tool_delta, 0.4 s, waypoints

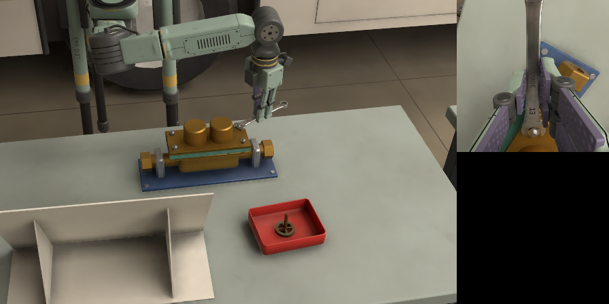R 112 1009 1350, 0 100 0, 62 0 -79, 13. Base. Camera 1130, 2 65 76, 100 -3 0

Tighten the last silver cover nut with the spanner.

R491534500500499556487 B500500500
